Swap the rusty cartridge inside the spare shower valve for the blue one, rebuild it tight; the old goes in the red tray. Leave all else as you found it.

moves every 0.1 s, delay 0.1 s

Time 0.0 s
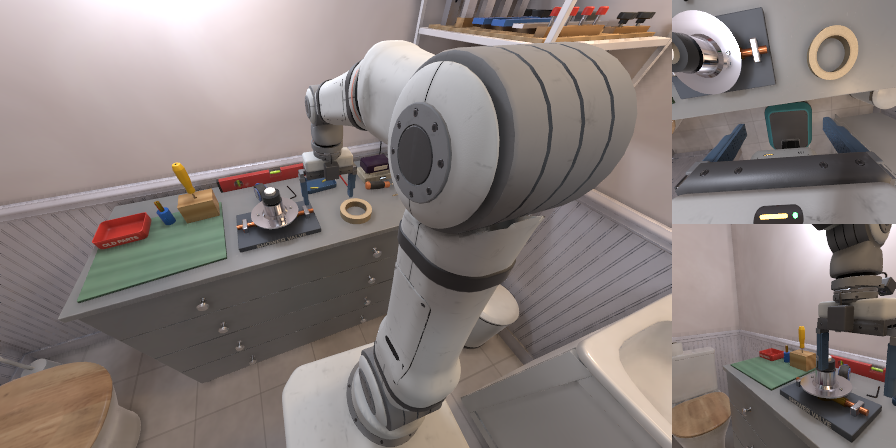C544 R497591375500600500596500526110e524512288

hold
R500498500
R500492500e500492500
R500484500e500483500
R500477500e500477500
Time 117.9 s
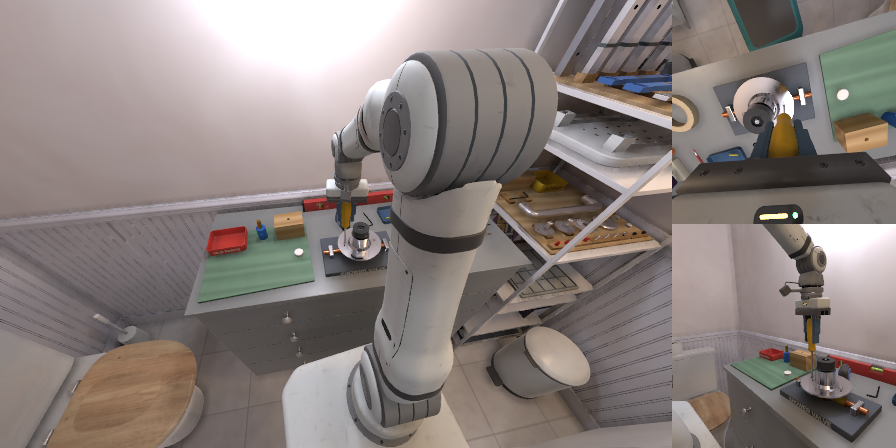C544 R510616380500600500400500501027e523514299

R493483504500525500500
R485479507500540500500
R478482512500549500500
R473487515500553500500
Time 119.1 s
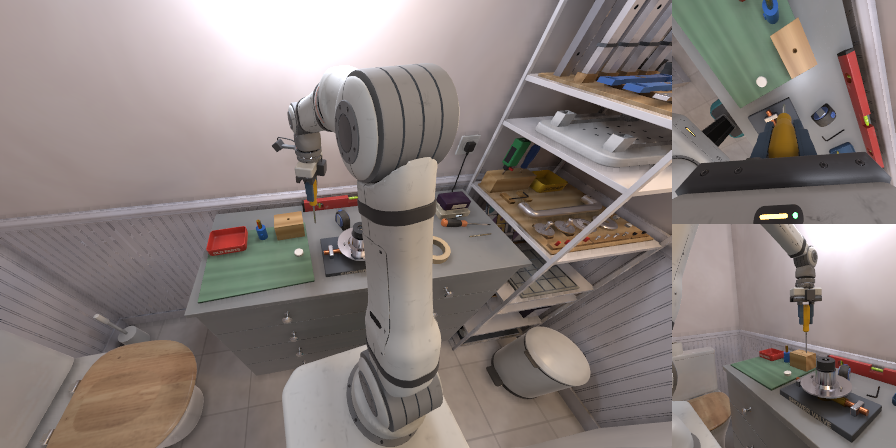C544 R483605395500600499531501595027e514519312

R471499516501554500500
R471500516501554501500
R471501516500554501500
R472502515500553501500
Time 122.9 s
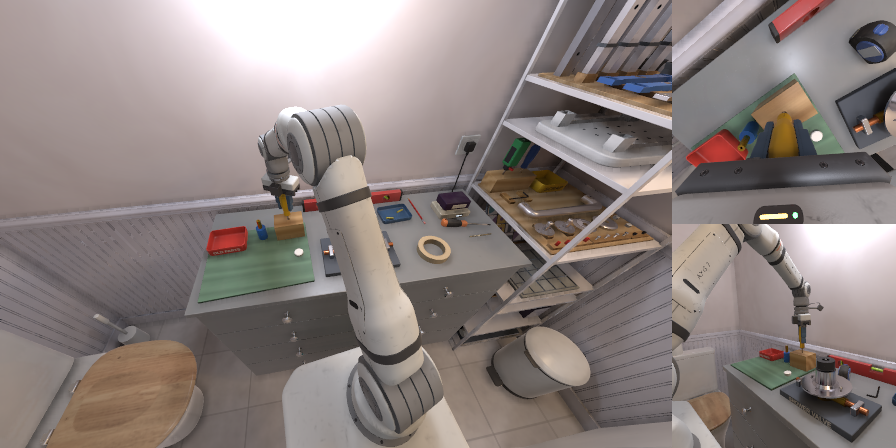C544 R458629409500600501595500468027e497534332

hold
hold
hold
hold
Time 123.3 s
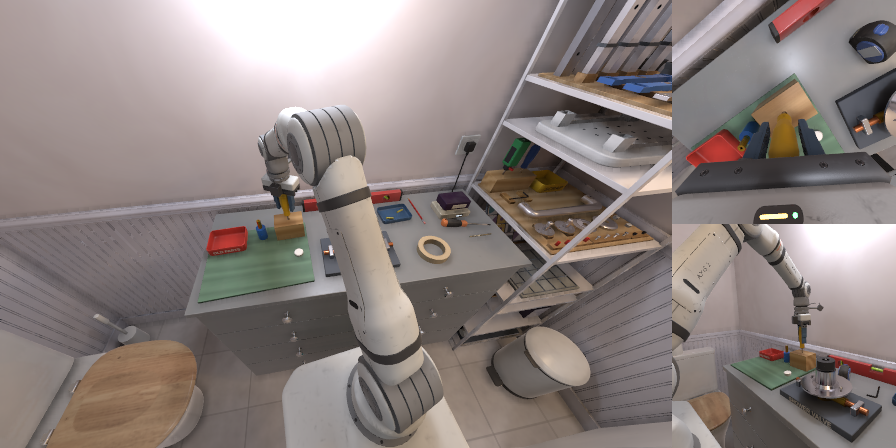C544 R458629409500600501595500468045e497534332

hold
hold
hold
R500495500
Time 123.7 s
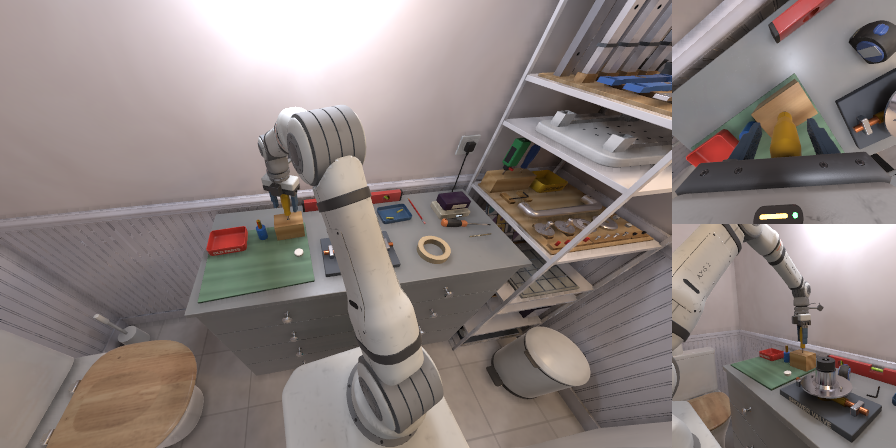C544 R458629409500600501595500468065e497534332

R500486500
R500473500
R500460500
R501456499
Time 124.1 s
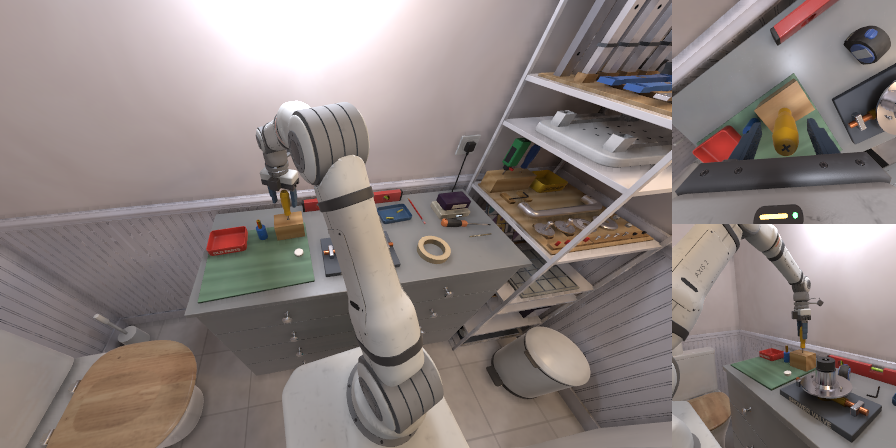C544 R458622409500600501595500469065e498533331

R503459499
R511470496
R524481490500499500500
R537492484500496500500
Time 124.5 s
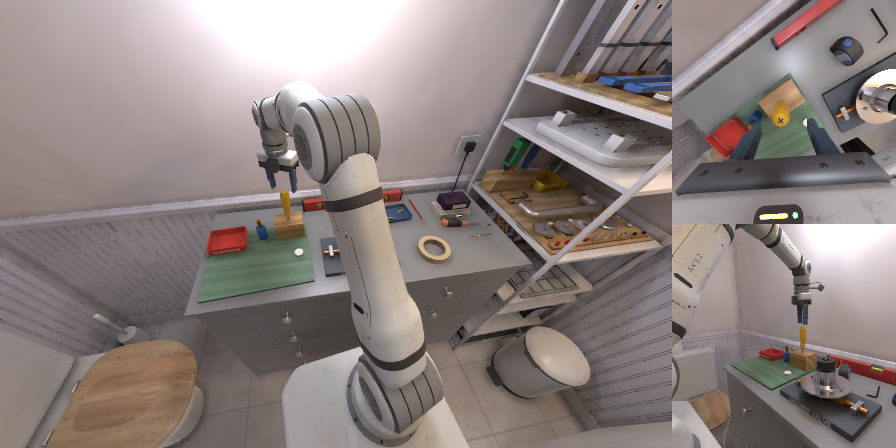C544 R461607408500600501595501469065e501529326

R546499482500491500500
R549505481499488499500
R550509480499487499500
R549510480499487500500
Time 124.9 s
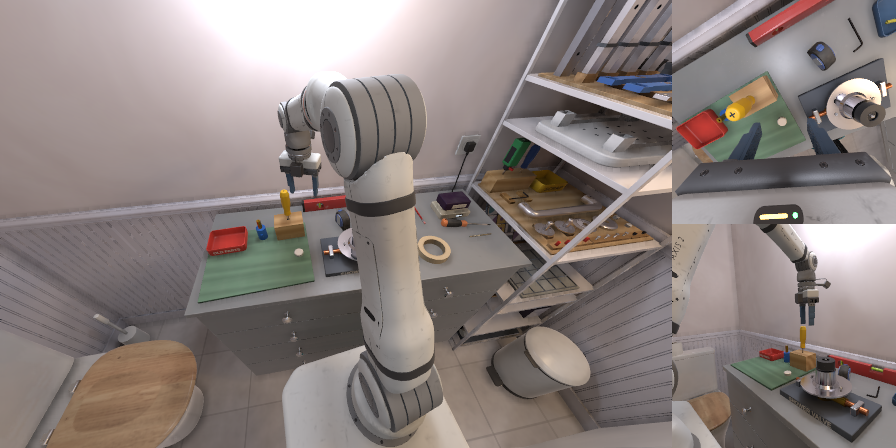C544 R480607400500600500598500481065e510522317

R549510480500487500500
R549511480500487499500
R549512480500487499500
R547512481500488500500
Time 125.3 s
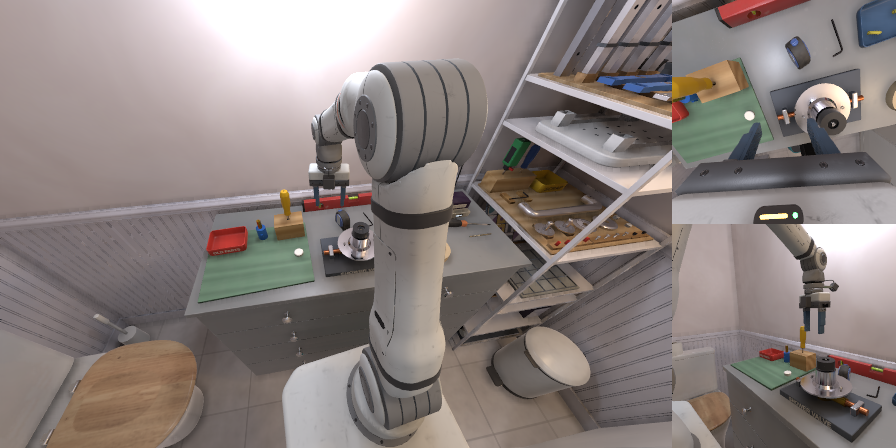C544 R500611392500600500600500500065e519517308

R546513482500489500500
R540513484499492499500
R531512487
R519511492500499499500
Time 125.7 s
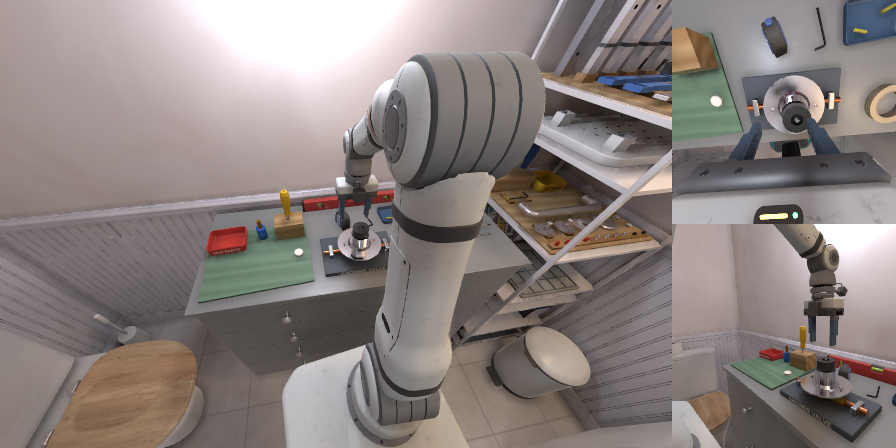C544 R518617384500600500599500514065e524515302

R510508496
R505505498
hold
hold
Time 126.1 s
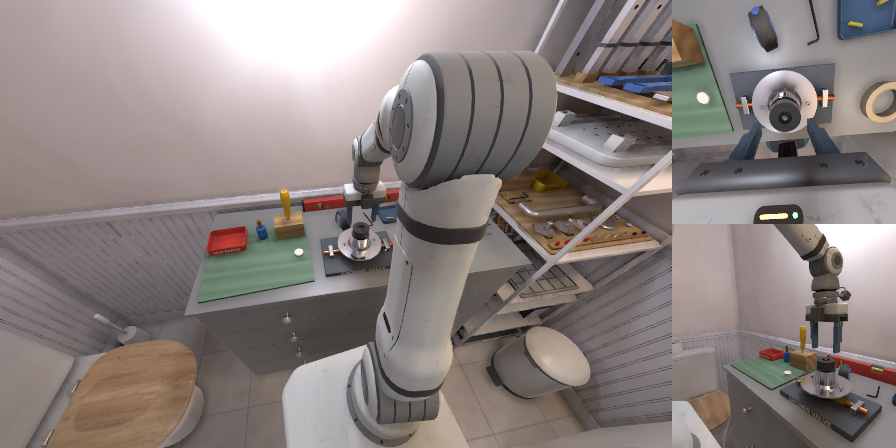C544 R522620382500600500599500514065e526515301

hold
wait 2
R500510500
R501521501
R501526501
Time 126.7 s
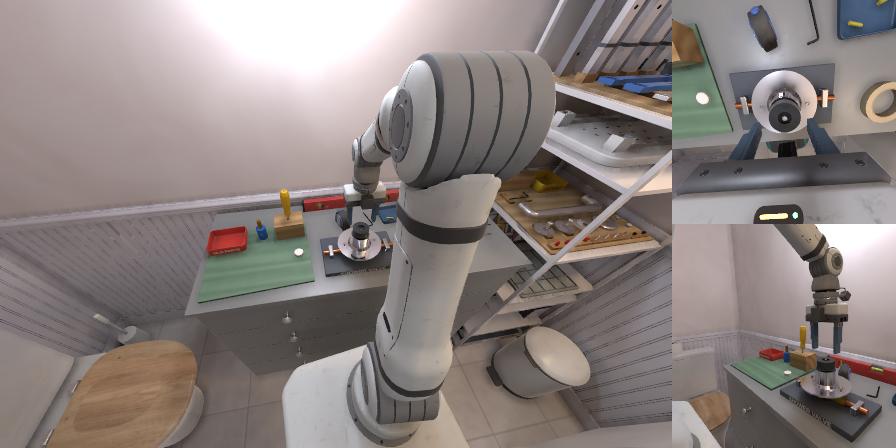C544 R522621383500600500599500514065e526515302

R501524501
R500518499
R500512499
R500505500
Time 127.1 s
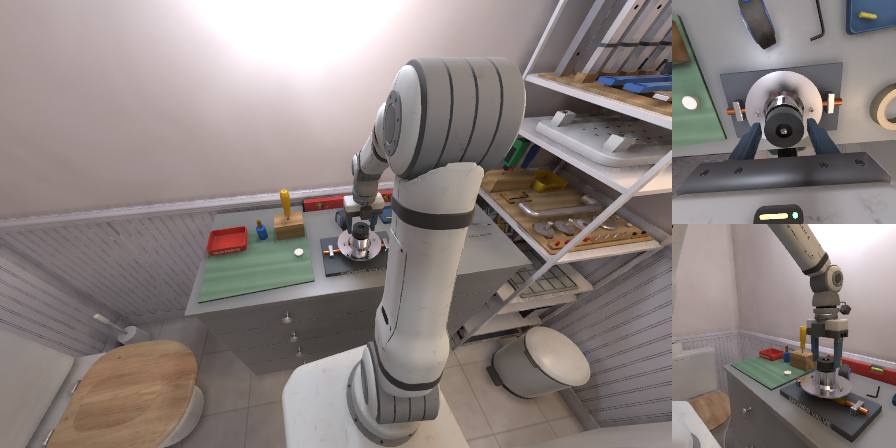C544 R522631383500600500599500514065e526517308

R500502500
hold
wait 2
R500499500500500500460
R500499500500500500460
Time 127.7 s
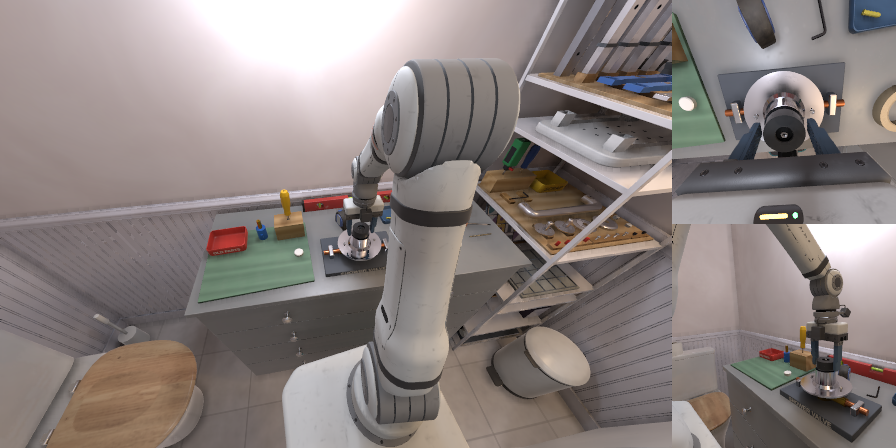C544 R522633383500600500599500514065e525517309

R500500500500500500460
R500500500500500500460
R500500500500500500460
R500500500500500500490
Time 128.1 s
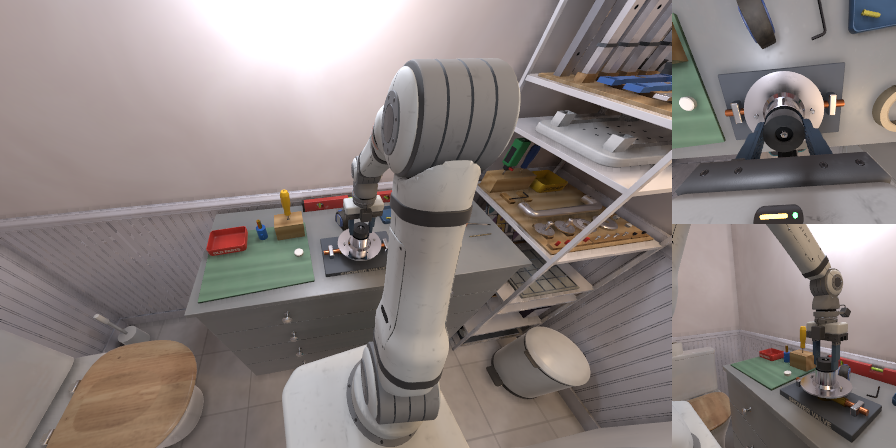C544 R522633383500600500599500514052e525517309

R500499500500500500490
R500497500500500500490
R500495500
R500495500
R500495500
R500494500
